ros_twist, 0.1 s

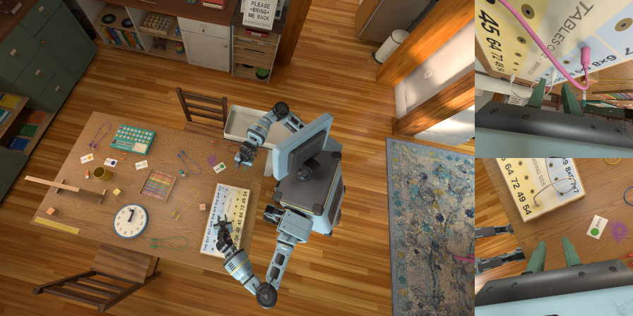R 455 47 194, -2 30 -95, 100 9 1, 32. L 429 365 105, 42 -58 -70, 82 58 0, 32. Base. Camera 346 414 1417, 13 -32 -94, -89 -45 4

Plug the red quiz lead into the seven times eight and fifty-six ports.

right_twist: {linear: {x: 0.201, y: -0.103, z: 0.005}, angular: {x: -0.69, y: -0.15, z: 1.09}}
right_gripper: {position: 0.032}
left_twist: {linear: {x: -0.031, y: 0.046, z: 0.046}, angular: {x: 0.00, y: 0.00, z: 0.00}}
left_gripper: {position: 0.032}
cmd_vel: {linear: {x: 0.000, y: 0.000}, angular: {z: 0.00}}
